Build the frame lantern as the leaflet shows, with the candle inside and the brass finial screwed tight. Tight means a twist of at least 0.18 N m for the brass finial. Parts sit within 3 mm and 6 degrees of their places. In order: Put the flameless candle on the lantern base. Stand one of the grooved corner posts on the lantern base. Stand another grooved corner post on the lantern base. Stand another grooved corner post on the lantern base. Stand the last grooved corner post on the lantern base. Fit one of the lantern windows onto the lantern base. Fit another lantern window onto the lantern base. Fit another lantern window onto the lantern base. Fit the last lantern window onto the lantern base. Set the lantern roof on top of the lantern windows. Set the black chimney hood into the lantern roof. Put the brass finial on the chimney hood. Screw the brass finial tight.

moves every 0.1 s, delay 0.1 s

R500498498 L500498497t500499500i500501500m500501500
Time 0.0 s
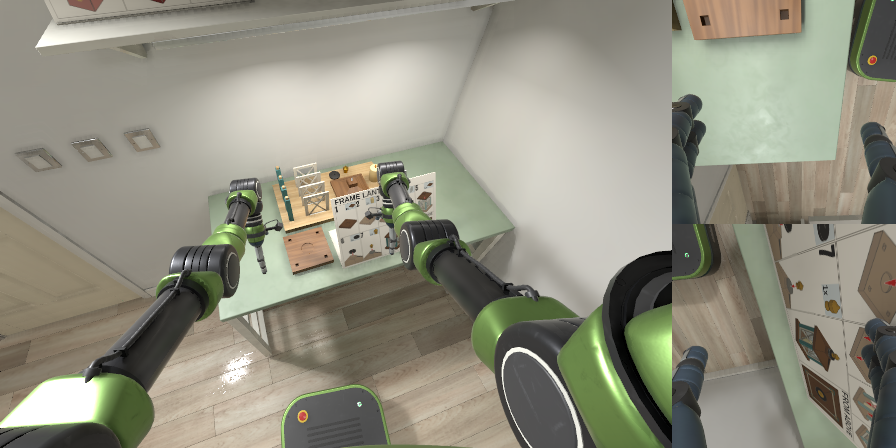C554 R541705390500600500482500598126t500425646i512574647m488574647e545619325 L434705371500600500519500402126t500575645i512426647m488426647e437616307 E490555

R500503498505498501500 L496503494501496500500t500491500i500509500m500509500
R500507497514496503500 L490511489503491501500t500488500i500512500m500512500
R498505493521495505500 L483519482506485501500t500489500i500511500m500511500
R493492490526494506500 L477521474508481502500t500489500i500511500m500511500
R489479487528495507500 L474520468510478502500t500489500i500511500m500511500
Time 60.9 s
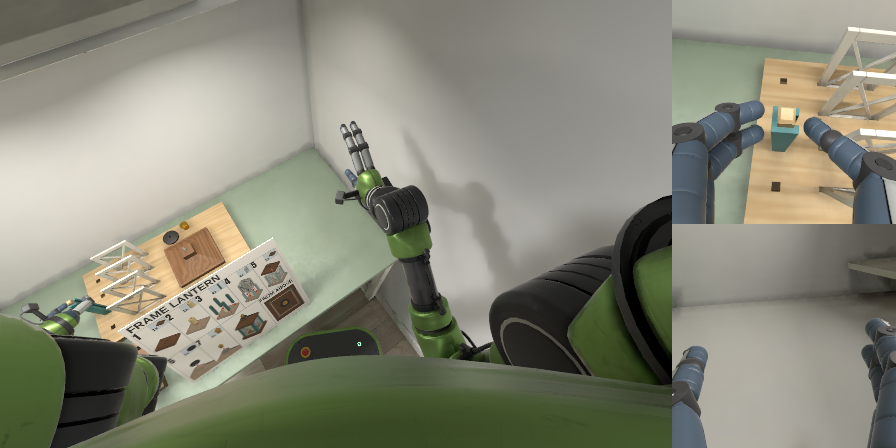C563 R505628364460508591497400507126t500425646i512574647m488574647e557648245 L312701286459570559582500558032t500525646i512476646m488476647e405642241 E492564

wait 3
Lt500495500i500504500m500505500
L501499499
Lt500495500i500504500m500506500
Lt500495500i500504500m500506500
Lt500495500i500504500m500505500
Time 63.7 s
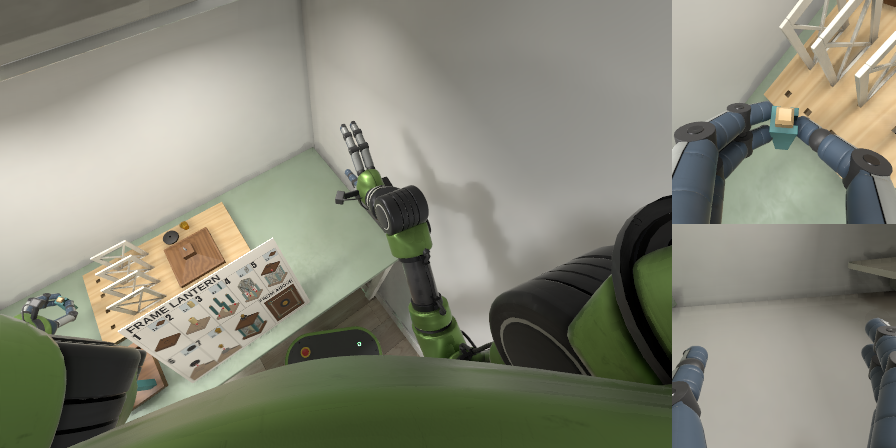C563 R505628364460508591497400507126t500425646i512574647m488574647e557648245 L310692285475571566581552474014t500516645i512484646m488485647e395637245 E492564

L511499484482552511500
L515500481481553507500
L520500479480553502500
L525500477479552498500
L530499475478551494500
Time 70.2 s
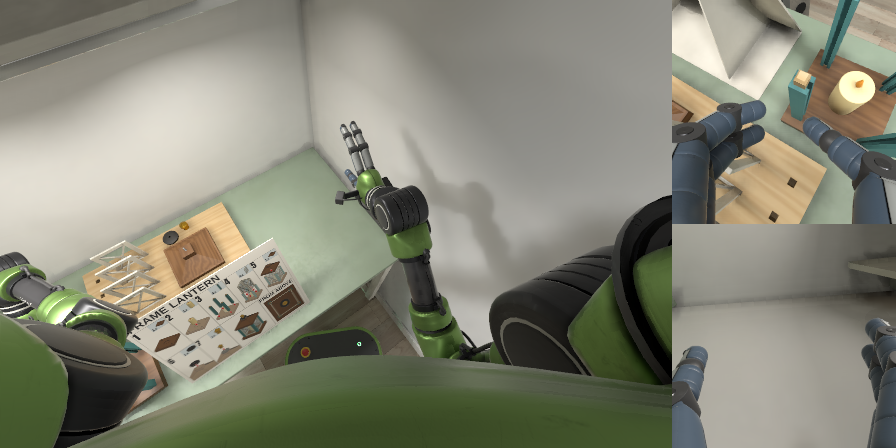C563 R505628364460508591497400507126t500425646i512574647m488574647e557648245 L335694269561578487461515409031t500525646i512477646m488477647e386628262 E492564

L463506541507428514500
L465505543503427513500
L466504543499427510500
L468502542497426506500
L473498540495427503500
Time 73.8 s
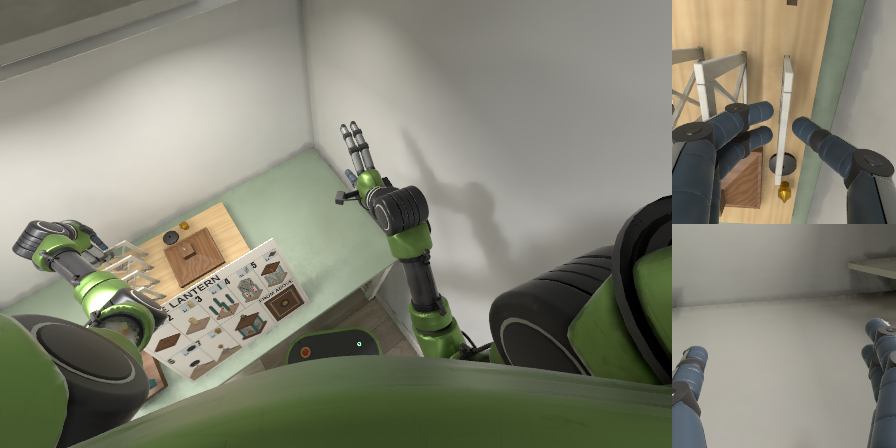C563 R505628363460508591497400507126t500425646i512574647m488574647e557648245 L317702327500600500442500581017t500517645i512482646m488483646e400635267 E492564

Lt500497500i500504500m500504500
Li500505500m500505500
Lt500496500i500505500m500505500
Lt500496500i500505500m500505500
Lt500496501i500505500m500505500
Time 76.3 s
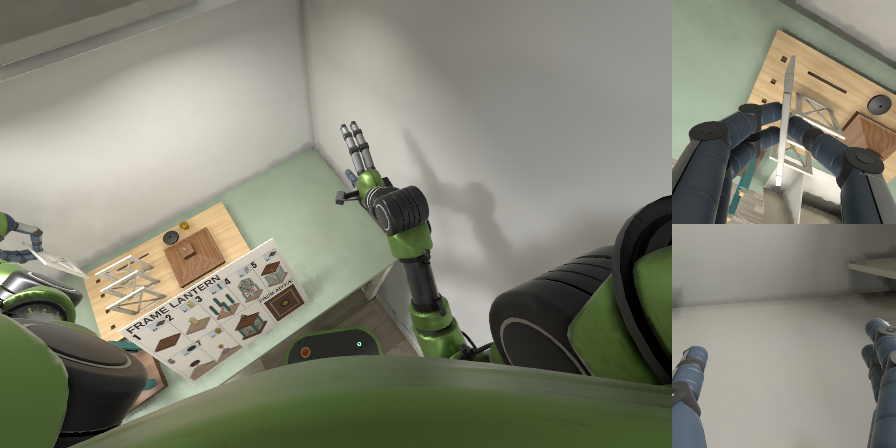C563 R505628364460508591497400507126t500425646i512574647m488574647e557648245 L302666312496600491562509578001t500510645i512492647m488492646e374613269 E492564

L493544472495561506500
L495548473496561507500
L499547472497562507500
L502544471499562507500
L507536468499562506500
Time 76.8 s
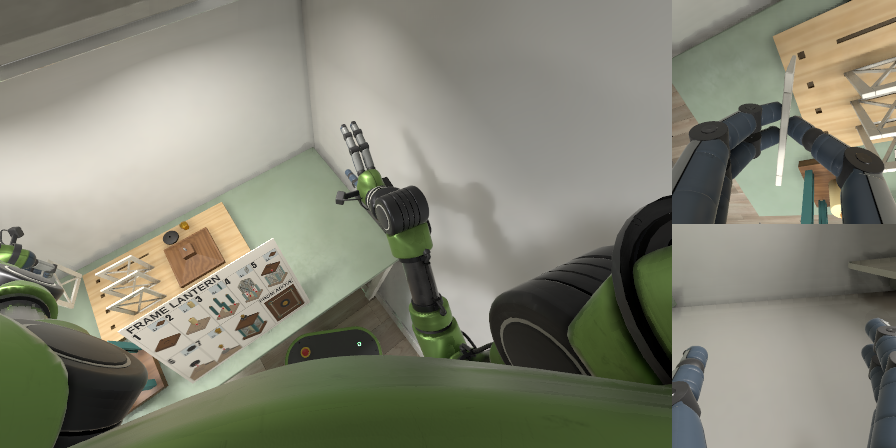C563 R505628363460508591497400507126t500425646i512574647m488574647e557648245 L298684301480598496598520507001t500510645i512492647m488492646e370607270 E492564

L510528464500562505500
L516517461499561504500
L522506459499561503500
L529494458498561502500
L537483458497562501500t500489496i500511495m500510496
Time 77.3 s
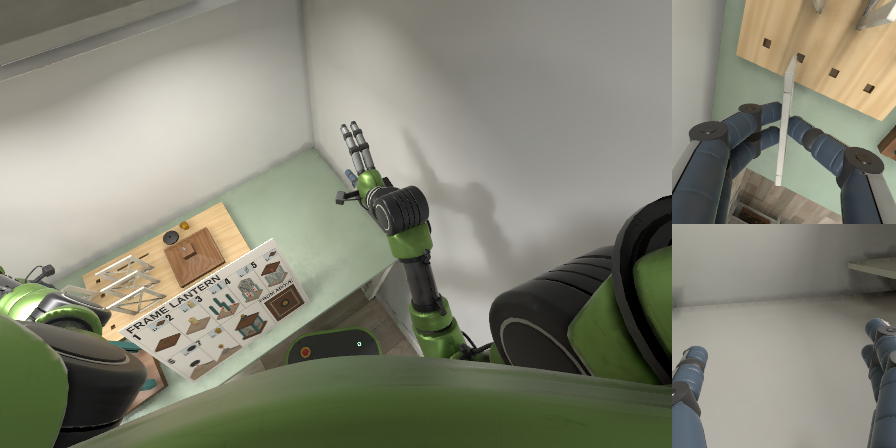C563 R505628364460508591497400507126t500425646i512574647m488574647e557648245 L303693288478596514569526433001t500510645i512492647m488492646e382623263 E492564

L547471461496561501500
L555460466495560501500
L562452472494556502500
L566447477494552502500
L568445479494548502500
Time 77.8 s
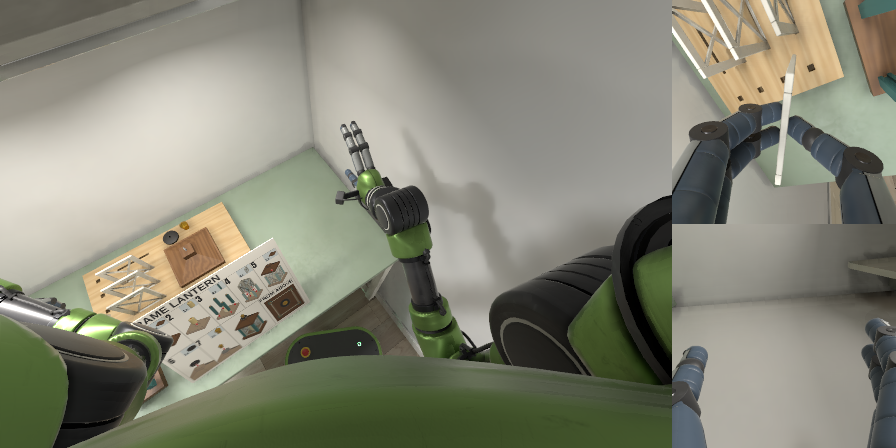C563 R505628364460508592497400507126t500425646i512574647m488574647e557648245 L322680275491597522499522402001t500510645i512492647m488492647e404640253 E492564

L567445478494545501500
L565448471494543500500
L560453461494541499500
L551465449493538498500
L540477442492535498500
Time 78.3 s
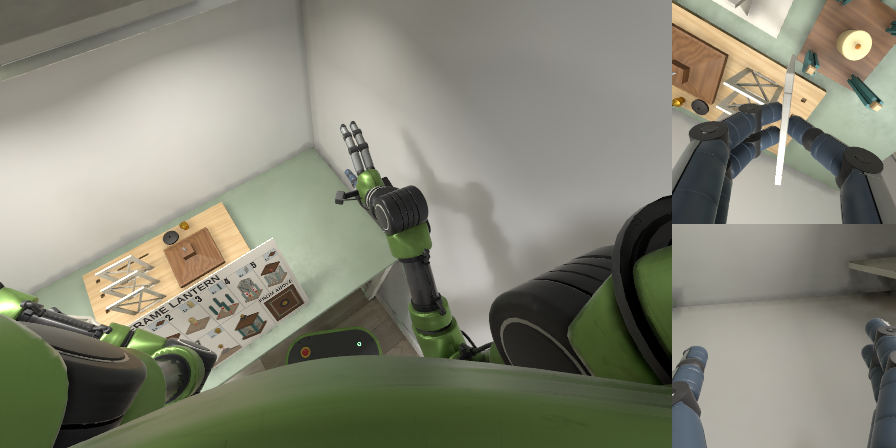C563 R505628364460508592497400507126t500425646i512574647m488574647e557648245 L347660264502599516443514419001t500510645i512492647m488492647e424647247 E492564

L527491446492528499500
L516499457493520500500
L508502473495512500500
hold
hold
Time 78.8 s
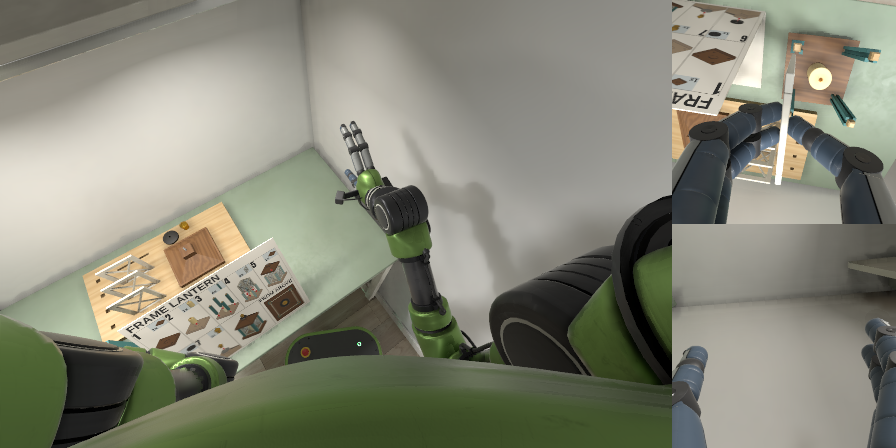C563 R505628364460507591497400507126t500425646i512574647m488574647e556648246 L356657246506600505421508440001t500510645i512492647m488492647e436649242 E492564

hold
hold
hold
L501504499502499502500
L501509498504499503500
L501513498504499503500
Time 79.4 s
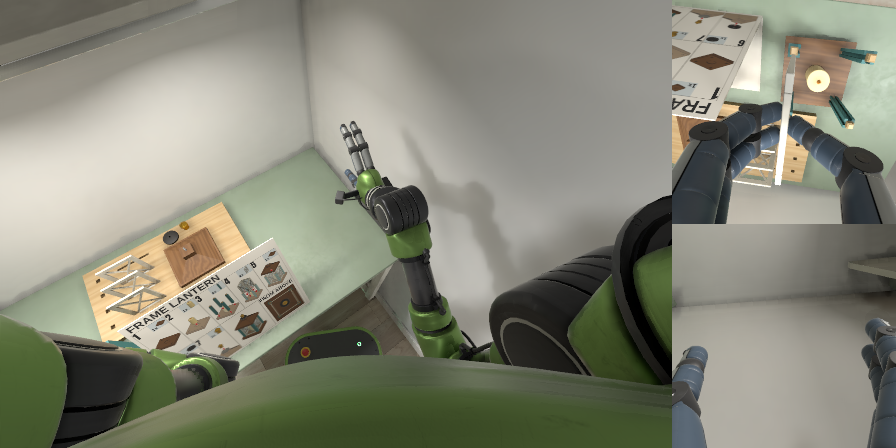C563 R505628364460508591497400507126t500425646i512574647m488574647e557648245 L356658246506600505420508440001t500510645i512492647m488492647e437649242 E492564

L502514499
hold
L501506500
hold
hold
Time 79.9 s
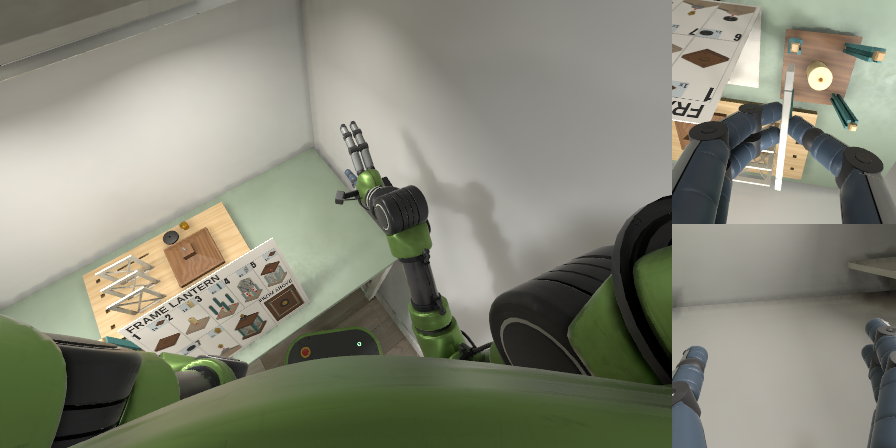C563 R505628364460507591497400507126t500425646i512574647m488574647e556648245 L356662246503600508420508440001t500510645i512492647m488492647e441649241 E492564

hold
L501500499
L501499499
L501496499
L501492499
L500490499
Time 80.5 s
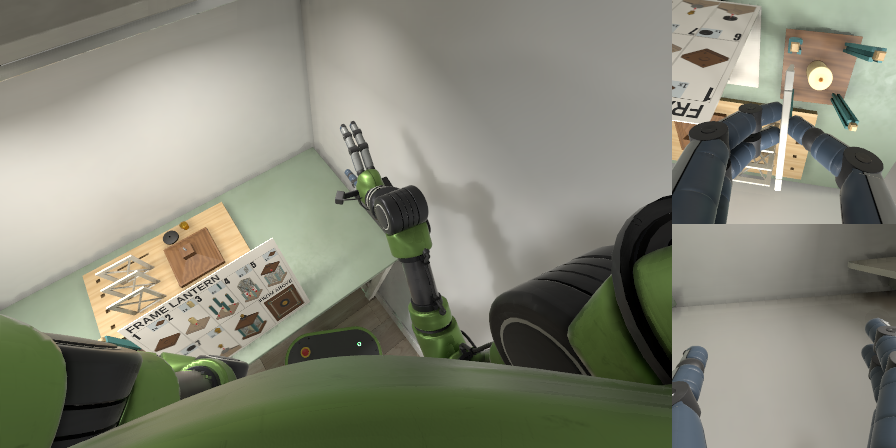C563 R505628364460508591497400507126t500425646i512574647m488574647e556648245 L356662246503600508420508440001t500510645i512492647m488492647e441649241 E492564

L500489499
hold
L501494499
L501497499
hold
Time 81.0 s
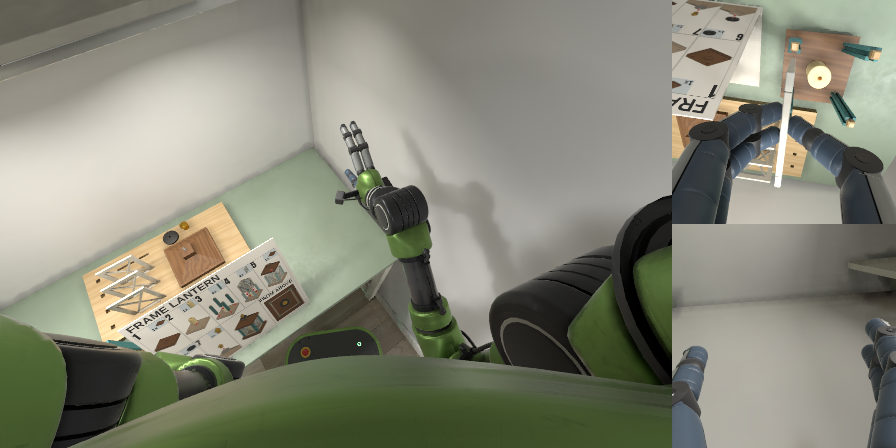C563 R505628364460508591497400507126t500425646i512574647m488574647e557648245 L356659246504600508420508440001t500510645i512492647m488492647e439649241 E492564

hold
hold
hold
hold
hold
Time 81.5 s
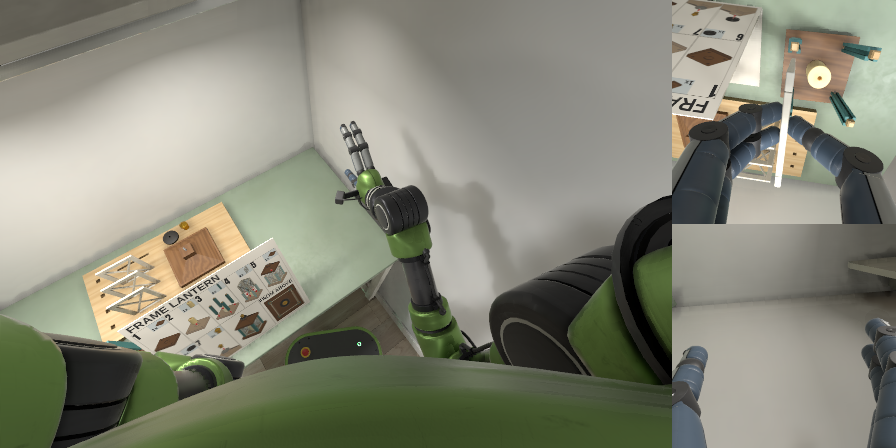C563 R505628364460508591497400507126t500425646i512574647m488574647e557648245 L356659246504600508420508440001t500510645i512492647m488492647e439649241 E492564

L501501499498500498500
L501502499496500496500
L501506500495499496500
L501509500m500511495
L501509499
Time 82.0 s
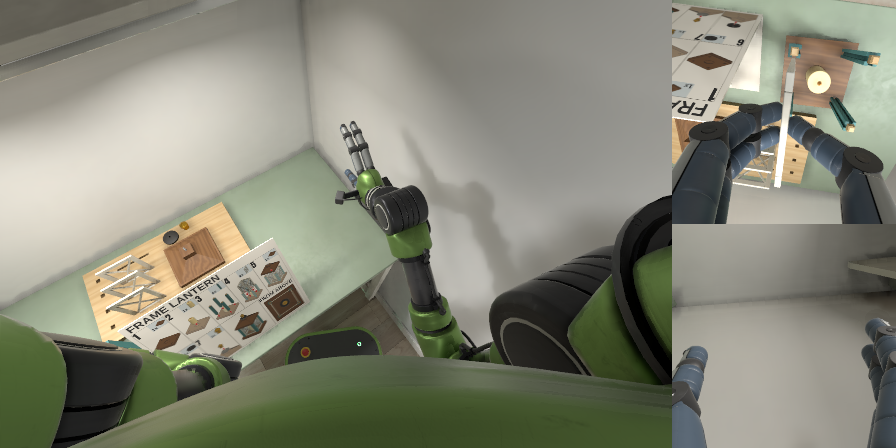C563 R505628364460508591497400507126t500425646i512574647m488574647e557648245 L356660246507600504421508439001t500510645i512492647m488492647e438649241 E492564

L501505499500500500500
hold
hold
hold
L501496499
L501492499
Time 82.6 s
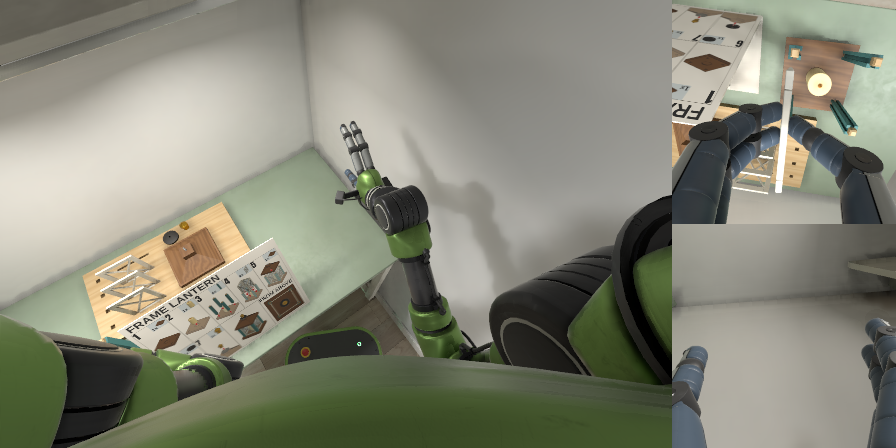C563 R505628364460507591497400507126t500425646i512574647m488574647e556648245 L356662246507600504421508439001t500510645i512492647m488492646e438649241 E492564

L501489499
L500489499
L500492499
hold
hold
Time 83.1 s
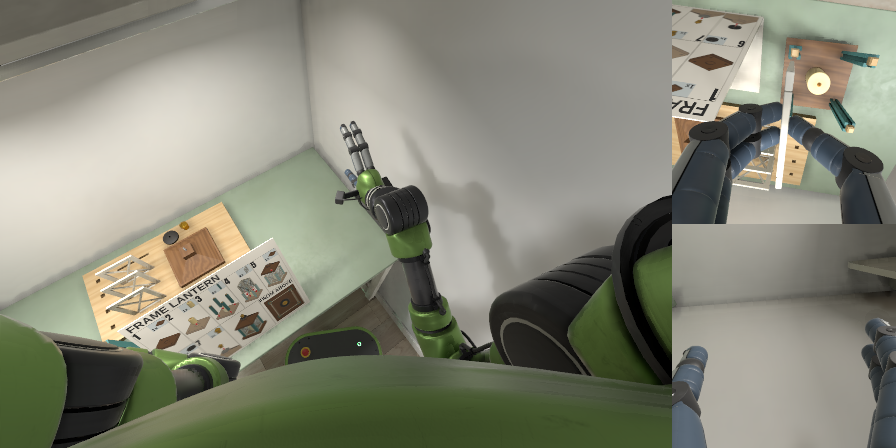C563 R505628364460508591497400507126t500425646i512574647m488574647e557648245 L356659246507600504421508439001t500510645i512492646m488492646e437649242 E492564

hold
hold
hold
hold
L501499499
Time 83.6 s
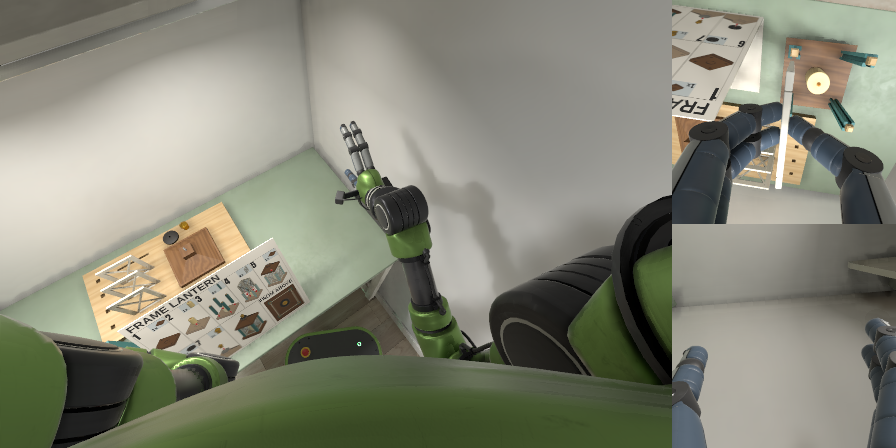C563 R505628364460508591497400507126t500425646i512574647m488574647e557648245 L356658246507600504421508439001t500510645i512492646m488492646e436649242 E492564

hold
L501498499497500499500
L501496500493501498500
L501495501488501496500
L501494501485501495500
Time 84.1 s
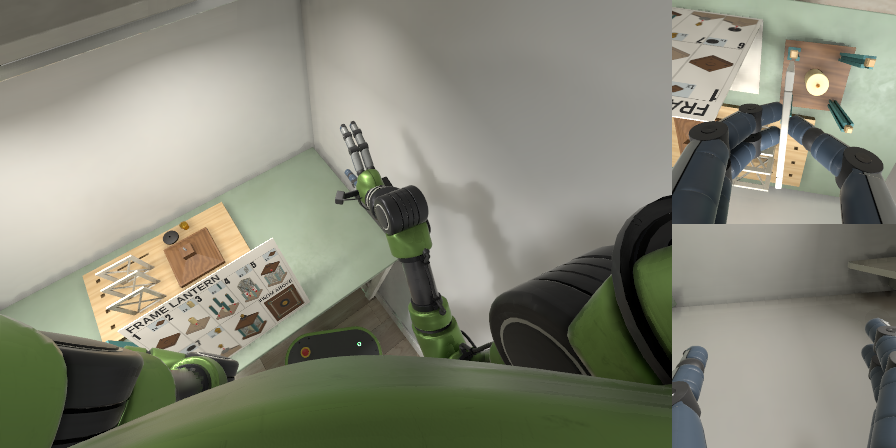C563 R505628364460508591497400507126t500425646i512574647m488574647e557648245 L356658246508600501421507439001t500510645i512492646m488492646e436649242 E492564

L501498501486501495500
L501504500
L502507499
L502506499
hold
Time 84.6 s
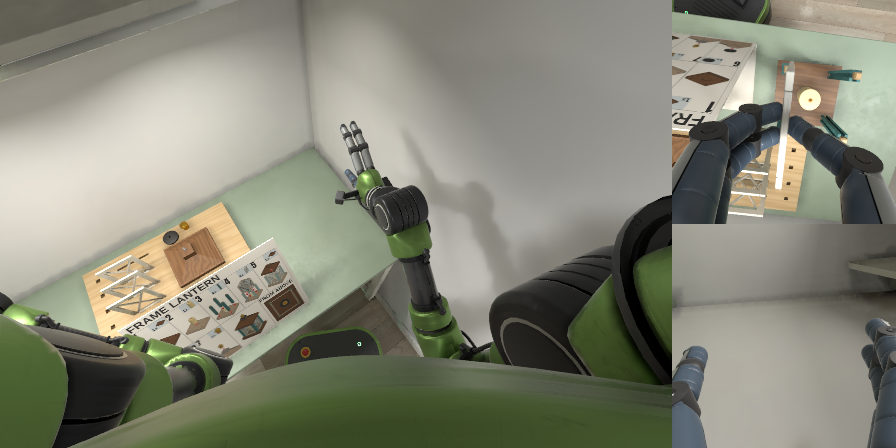C563 R505628364460508591497400507126t500425646i512574647m488574647e557648245 L356658246514598486421502439001t500510645i512492646m488492646e433649243 E492564

hold
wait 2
L501500498
hold
L501501497
L501501498
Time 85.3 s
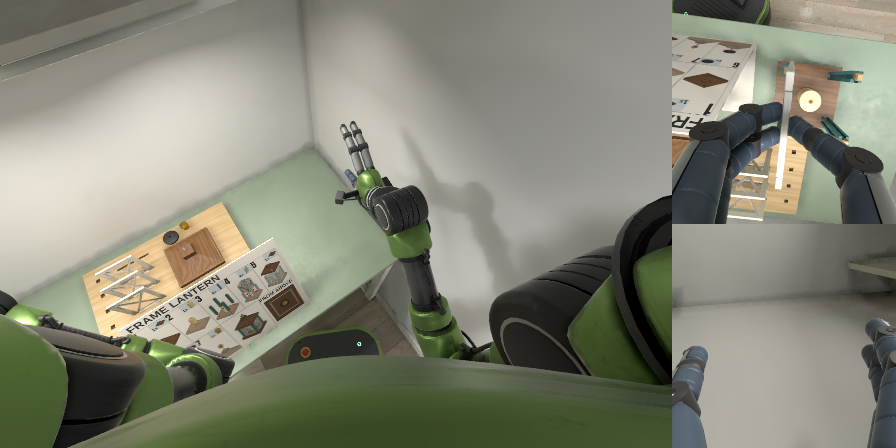C563 R505628364460508591497400507126t500425646i512574647m488574647e557648245 L356659245514598486421502439001t500510645i512492646m488492646e434649243 E492564

L501503499
L501503499
L501504499
L501503499
hold
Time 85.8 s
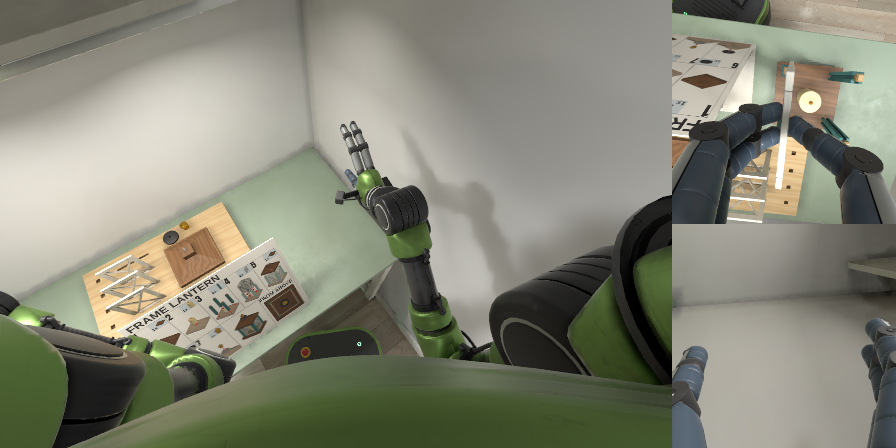C563 R505628364460508591497400507126t500425646i512574647m488574647e557648245 L356661245514598486421502439001t500510645i512492646m488492646e434649243 E492564

hold
hold
L501510499
L500520500
L501533500
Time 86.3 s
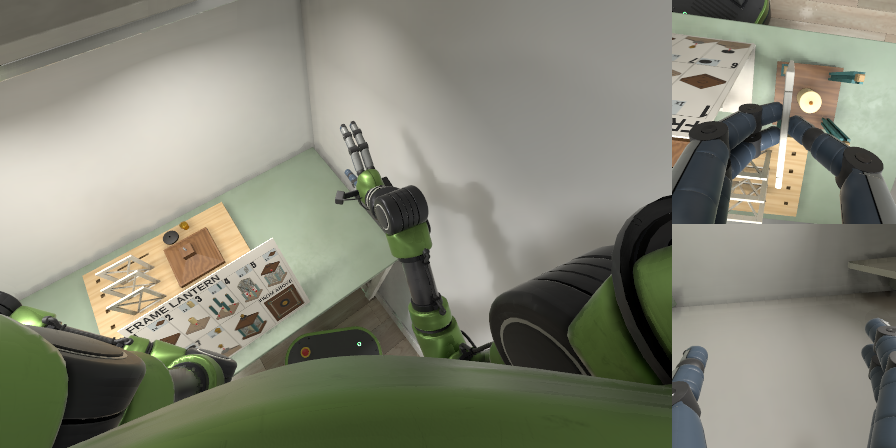C563 R505628364460508591497400507126t500425646i512574647m488574647e557648245 L356662245514598486421502439001t500510645i512492646m488492646e435649243 E492564

L501542500
L502549499
L502551498
L502550498
L502549498
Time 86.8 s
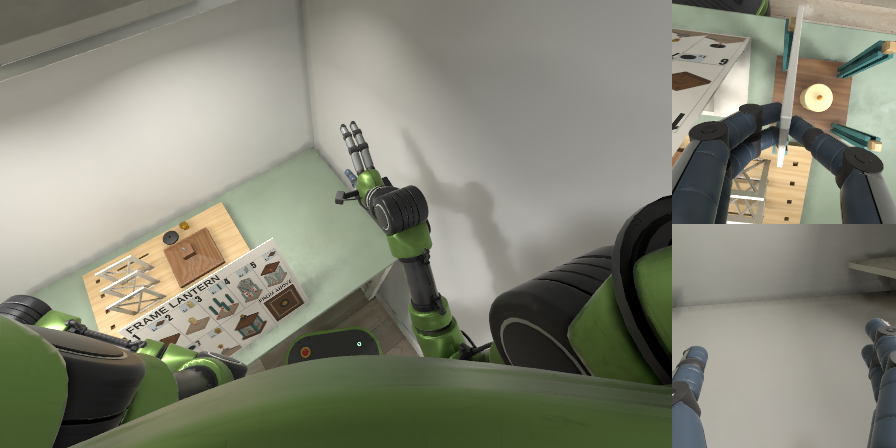C563 R505628364460508591497400507126t500425646i512574647m488574647e557648245 L356677246514598486421502439001t500510645i512492646m488492646e440649241 E492564

L503544498
L503536498
L503528497
L503522497
L504515497
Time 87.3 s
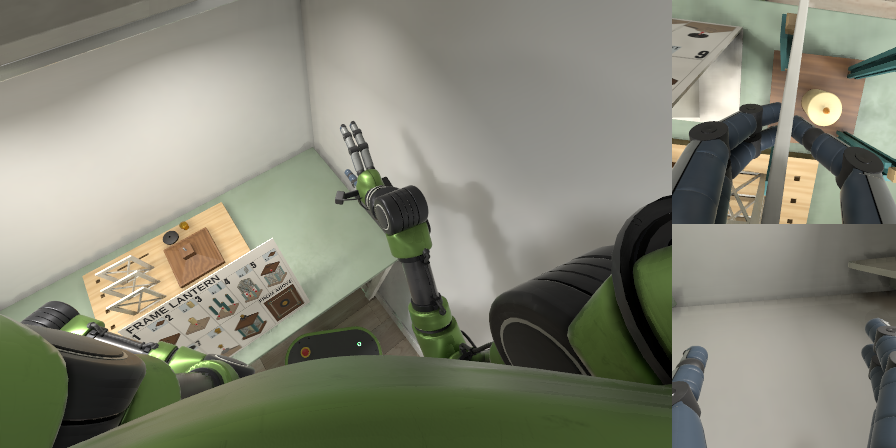C563 R505628364460508591497400507126t500425646i512574647m488574647e557648245 L356691246513598486420502439001t500510645i512493646m488492646e444649240 E492564

hold
hold
L502503498
hold
hold
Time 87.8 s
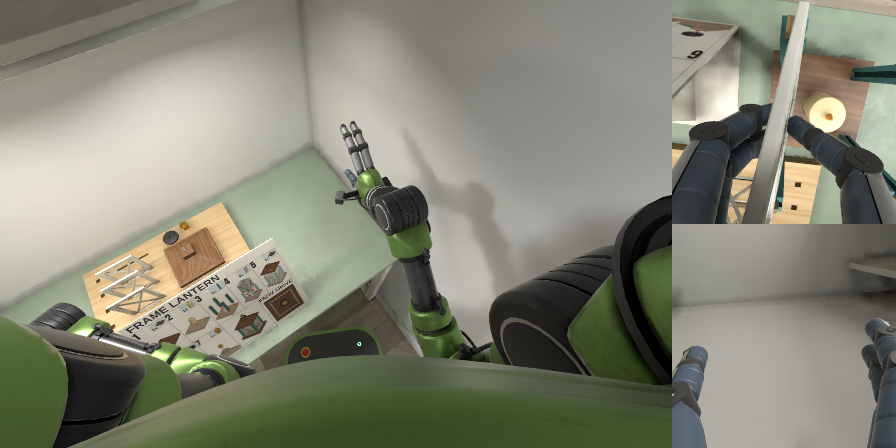C563 R505628364460508591497400507126t500425646i512574647m488574647e556648245 L356694246513598486420502439001t500510645i512493646m488492646e444649240 E492564

hold
hold
hold
hold
Lt500488495i500509497
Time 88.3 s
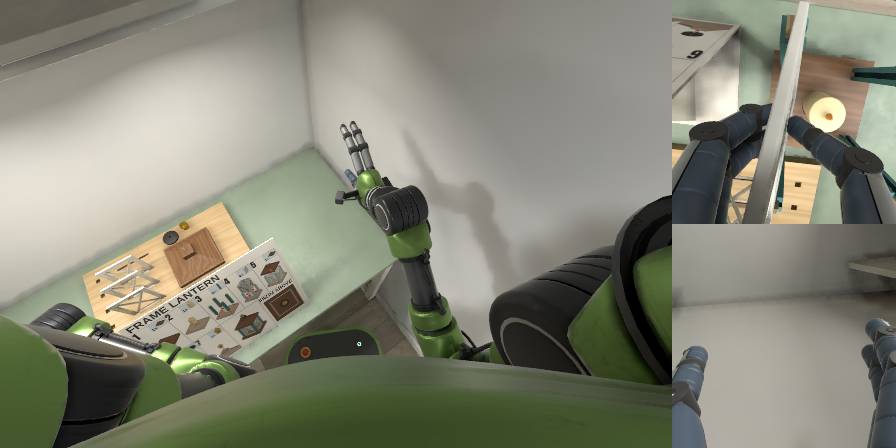C563 R505628364460508591497400507126t500425646i512574647m488574647e556648245 L356694246513598486420502439001t500510645i512493646m488492646e444649240 E492564

hold
hold
hold
hold
hold
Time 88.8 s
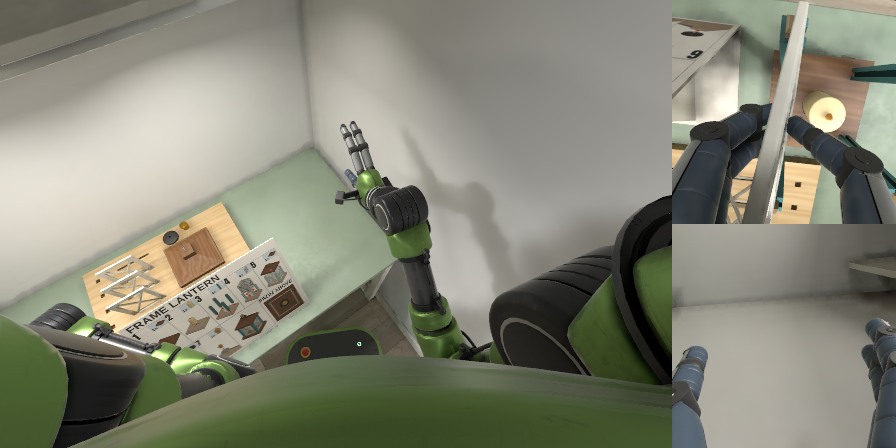C563 R505628364460508591497400507126t500425646i512574647m488574647e556648245 L356694246513598486420502439001t500510645i512493646m488492646e444649240 E492564

hold
hold
hold
hold
hold
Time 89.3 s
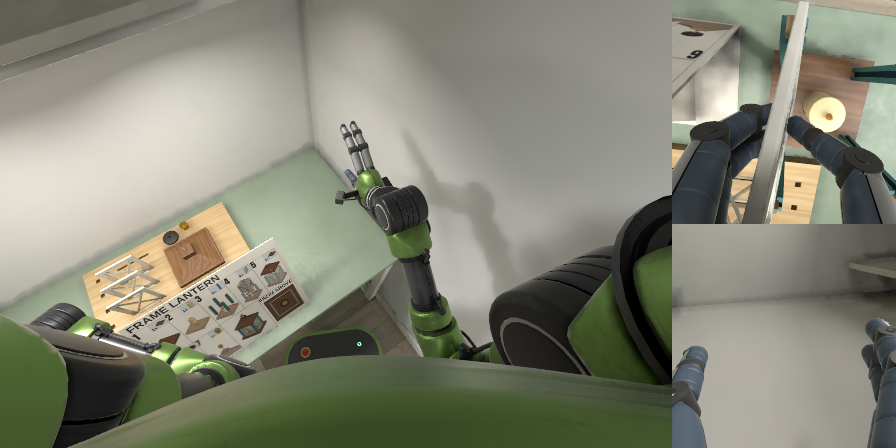C563 R505628364460508591497400507126t500425646i512574647m488574647e556648245 L356694246513598486420502439001t500510645i512493646m488492646e444649240 E492564

hold
hold
hold
L502500498
L502497498
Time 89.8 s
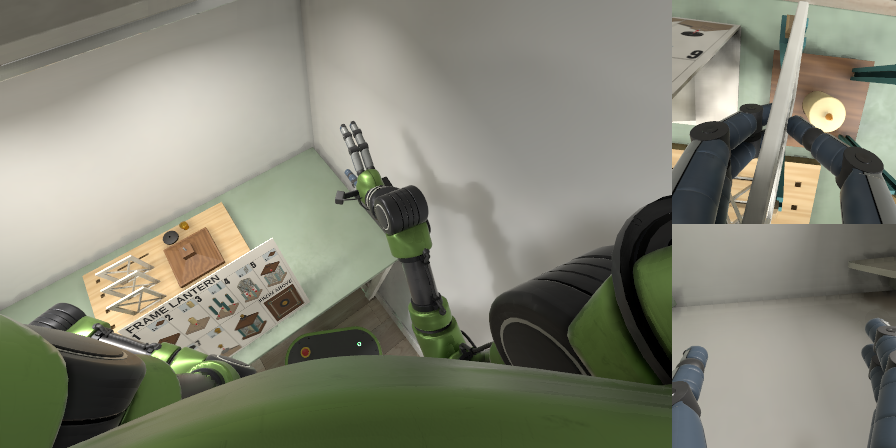C563 R505628364460508591497400507126t500425646i512574647m488574647e556648245 L356694246513598486420502439001t500510645i512493646m488492646e444649240 E492564

L502494498
L502491497
L502489498
L501489498
L501488499
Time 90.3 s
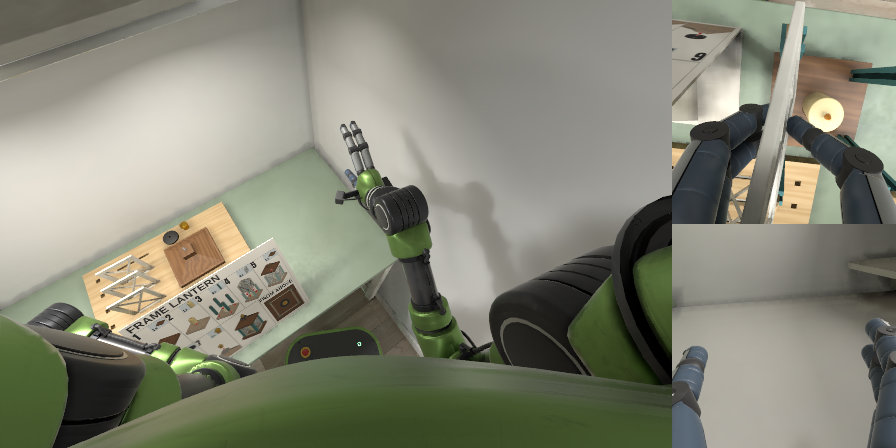C563 R505628364460508591497400507126t500425646i512574647m488574647e557648245 L356692246514598486421502439001t500510645i512492647m488492646e445649240 E492564

L500489499
hold
hold
L501498499
hold
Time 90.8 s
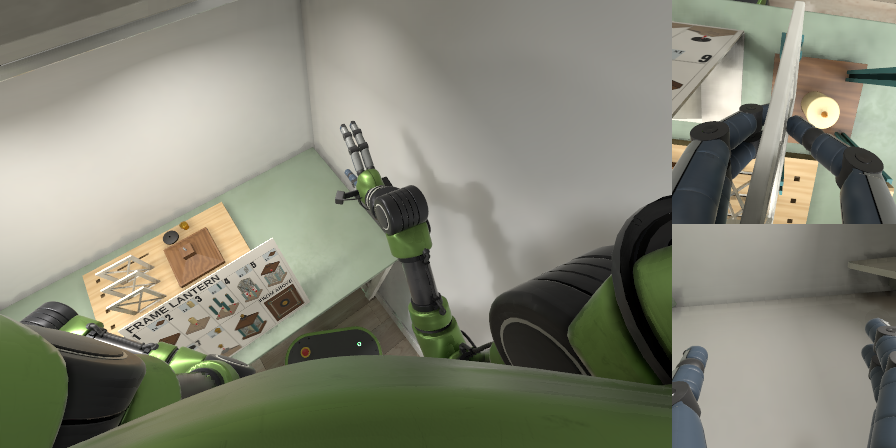C563 R505628364460508591497400507126t500425646i512574647m488574647e557648245 L356689246514598486421502439001t500510645i512492647m488492646e444649240 E492564

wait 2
L501495499
L501491500
L500488500
L500487500
L500486499
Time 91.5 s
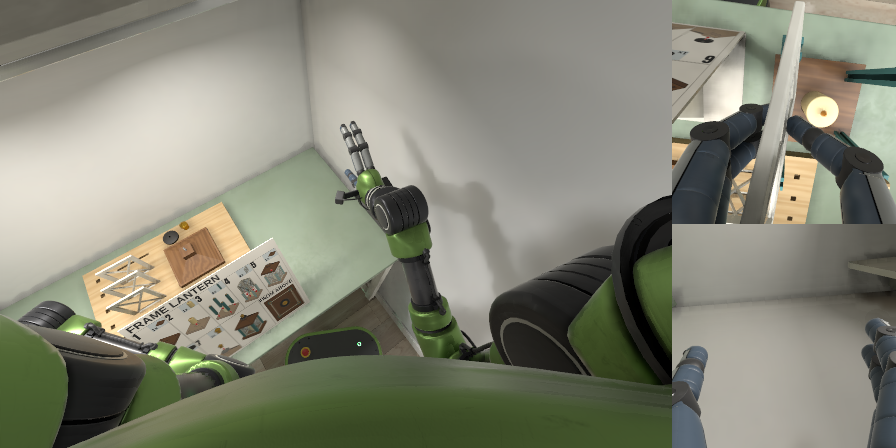C563 R505628364460508591497400507126t500425646i512574647m488574647e557648245 L356687246514598486421502439001t500510645i512492647m488492646e444649240 E492564

L501485499
L501481499
L501476499
L501472499
L500469499
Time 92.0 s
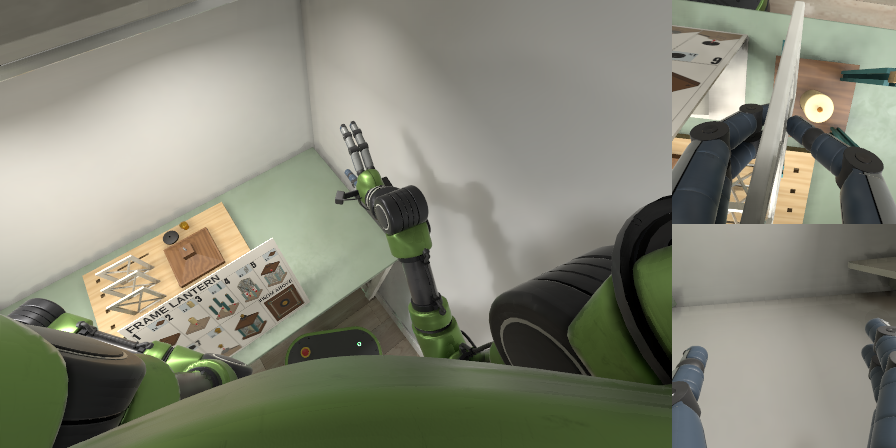C563 R505628364460508591497400507126t500425646i512574647m488574647e557648245 L356681246514598486421502439001t500510645i512492647m488492646e442649241 E492564

L501470499
L501473499
L501481499
hold
L501495499
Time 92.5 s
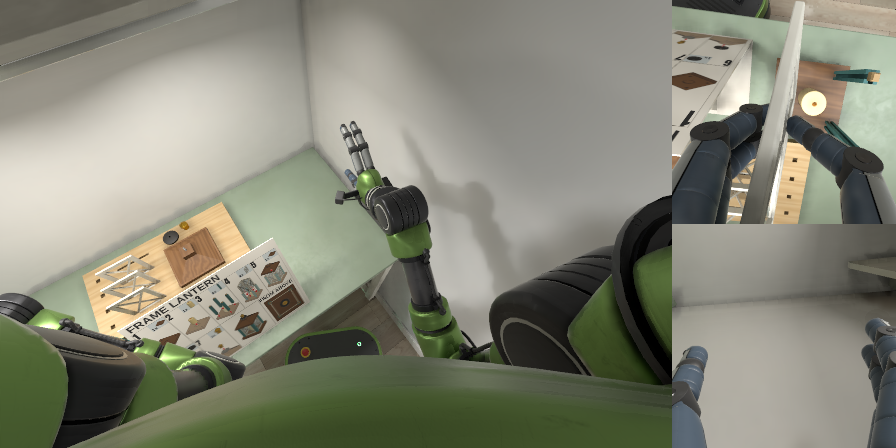C563 R505628364460508591497400507126t500425646i512574647m488574647e557648245 L356670246513598486421502439001t500510645i512492647m488492646e439649242 E492564

hold
hold
hold
L489500496i500510495m500510496
L478500492
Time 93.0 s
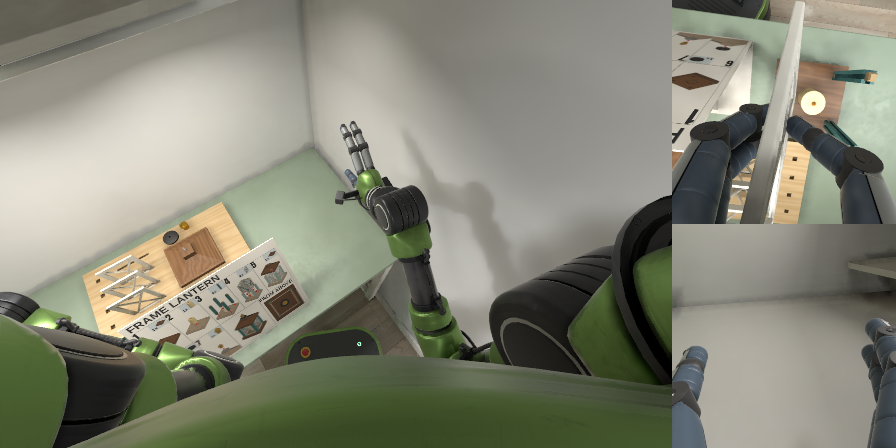C563 R505628364460508591497400507126t500425646i512574647m488574647e557648245 L356669246514598486421502439001t500510645i512492647m488492646e438649242 E492564

L470499489
L470499489
L479499492
hold
hold
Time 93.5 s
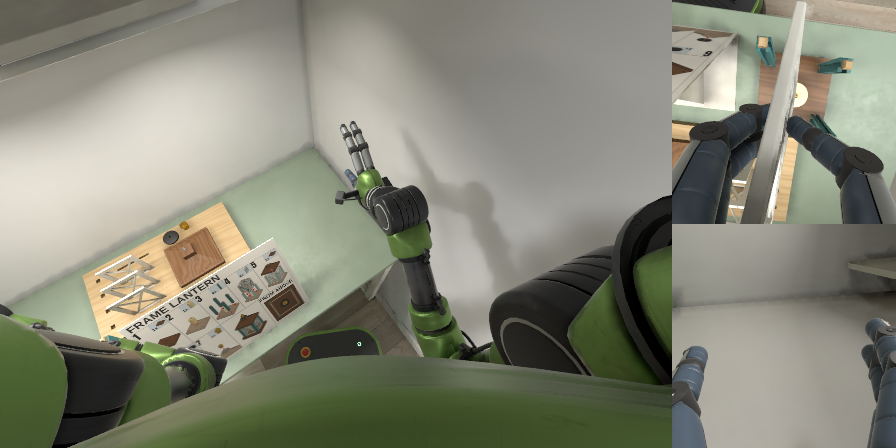C563 R505628364460508591497400507126t500425646i512574647m488574647e557648245 L347669242514598486421503439001t500510645i512492646m488492647e430649243 E492564

L501499499499500501500
hold
L501499499
hold
L500499501
L498500510
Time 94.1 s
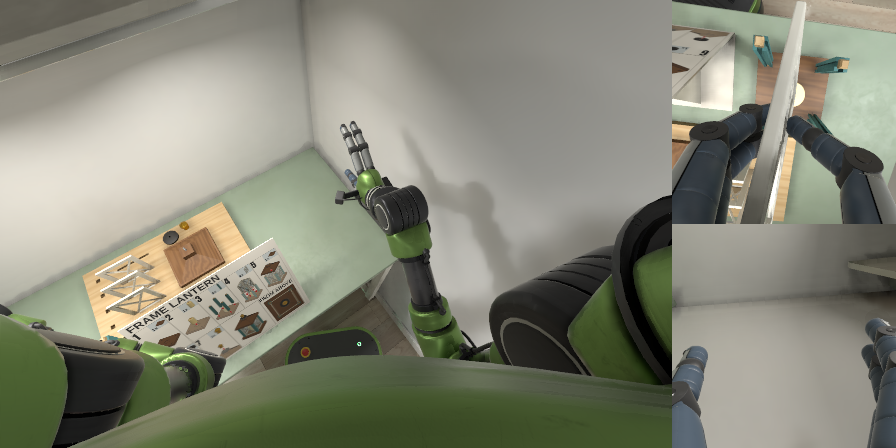C563 R505628364460508591497400507126t500425646i512574647m488574647e557648245 L346669242513598485421502439001t500510645i512492646m488492647e429648244 E492564

L496500522
L492501540
L488502555
L486503564
L486504565
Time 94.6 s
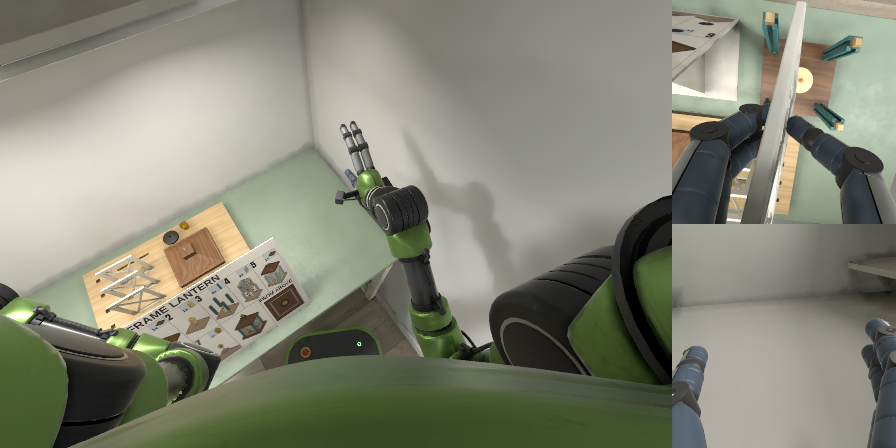C563 R505628364460507591497400507126t500425646i512574647m488574647e557648245 L343669252513598485421501439001t500510645i512492646m488492647e425648246 E492564

L489509554
L493515539
L497521522
L500524510
L502522501
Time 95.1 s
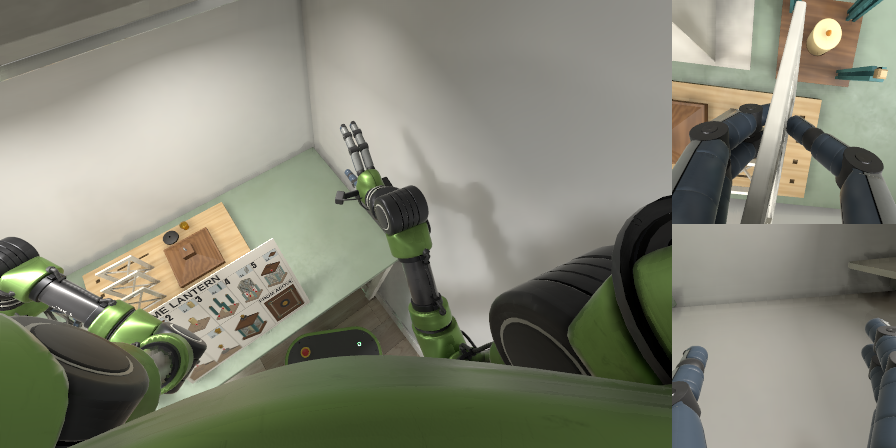C563 R505628364460508591497400507126t500425646i512574647m488574647e557648245 L339674272514598484421501439001t500510645i512492646m488492647e418645253 E492564

L504517495
L506510492
L507504490
L508501489
L508499489
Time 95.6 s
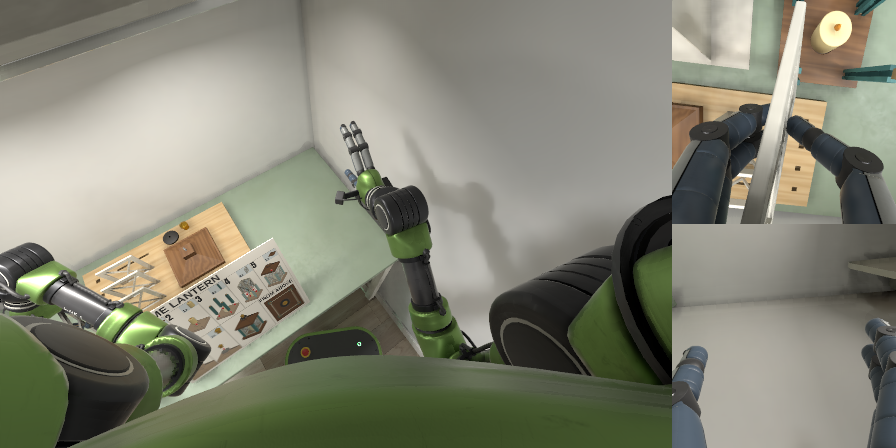C563 R505628364460508591497400507126t500425646i512574647m488574647e557648245 L340681271513598485421502439001t500510645i512492646m488492647e421646252 E492564

L507499492
hold
hold
hold
hold
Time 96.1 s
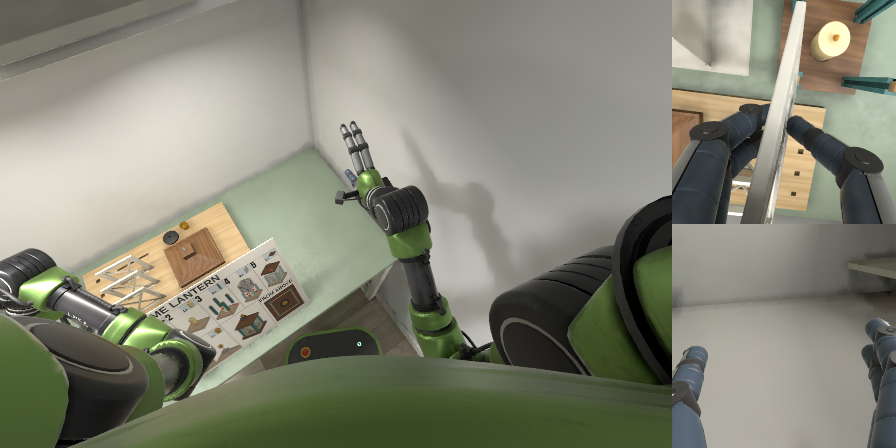C563 R505628364460508591497400507126t500425646i512574647m488574647e557648245 L342681269513598485421501439001t500510645i512492646m488492647e423647250 E492564

hold
hold
hold
hold
hold
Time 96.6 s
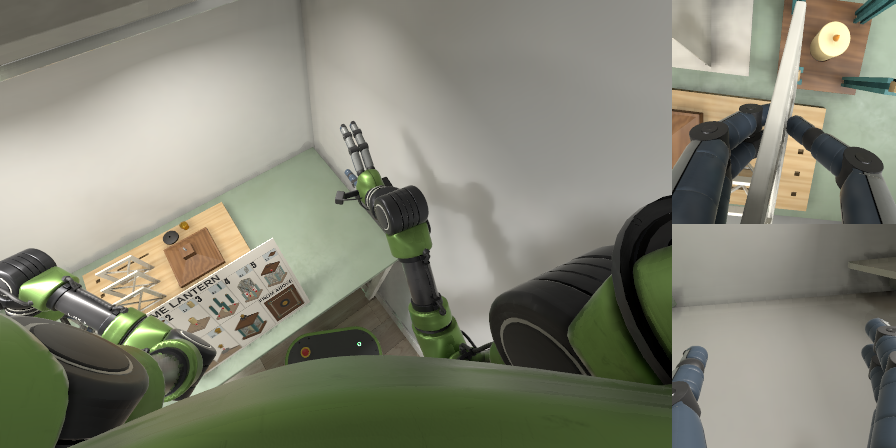C563 R505628364460508591497400507126t500425646i512574647m488574647e557648245 L342681269513598485421502439001t500510645i512492646m488492647e423647250 E492564

hold
hold
hold
hold
hold
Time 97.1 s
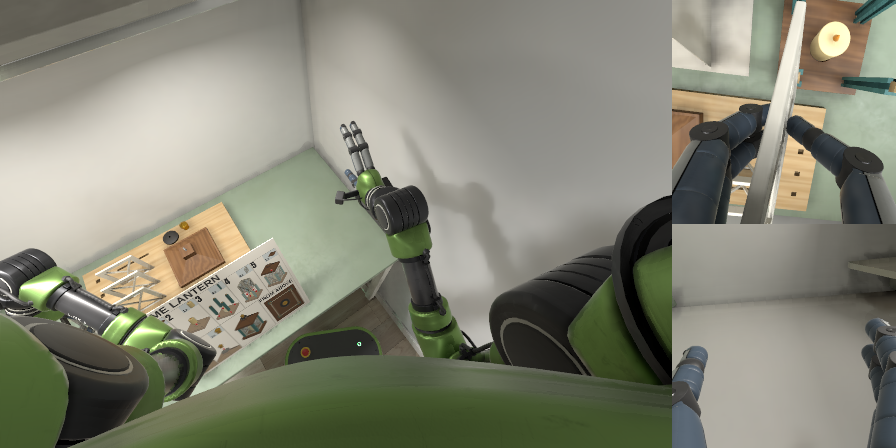C563 R505628364460508591497400507126t500425646i512574647m488574647e557648245 L342681269513598485421502439001t500510645i512492646m488492647e423647250 E492564

hold
hold
hold
L499492502
L498483503
